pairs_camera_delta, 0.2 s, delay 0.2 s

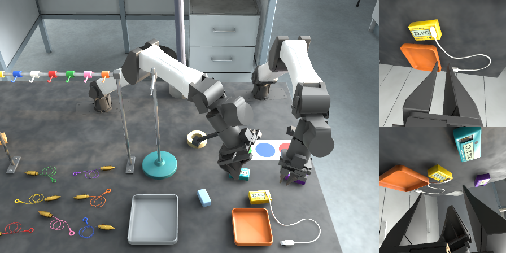R 138 119 1063, 55 77 34, 39 -59 70, 62. L 259 147 1025, -25 90 37, 94 31 -12, 16. Camera 897, 1 -73 -68

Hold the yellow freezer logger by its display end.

R: position x=+8 y=+22 z=+4 rotation rx=+1.3 ry=+0.7 rz=-2.0 | L: position x=+1 y=+13 z=-11 rotation rx=-3.3 ry=+0.7 rz=+1.2
